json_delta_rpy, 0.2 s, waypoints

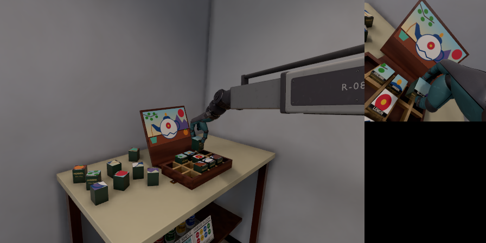R 844 10 115, 10 -4 -99, 91 40 8, 37, tips 15 16 122, 24 68 123, 6 69 123, -8 28 65, -17 31 57. Base. Camera 58 418 390, 90 -38 -22, -38 -92 4

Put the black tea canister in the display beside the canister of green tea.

{"arm": {"position": {"x": -0.1, "y": 0.5, "z": -16.1}, "rotation": {"roll": -0.1, "pitch": -0.2, "yaw": -0.2}, "grip": 0.24, "thumb": {"thumb_x": 1.0, "thumb_y": 11.2, "thumb_z": -2.0}, "index": {"index_x": -0.9, "index_y": -7.0, "index_z": -1.2}, "middle": {"middle_x": -0.2, "middle_y": -5.0, "middle_z": -1.4}, "ring": {"ring_x": -0.4, "ring_y": 0.0, "ring_z": -1.2}, "little": {"little_x": 0.7, "little_y": 0.1, "little_z": 0.6}}, "base": {"forward": -0.1, "left": 0.0, "turn_left": 0.0}}
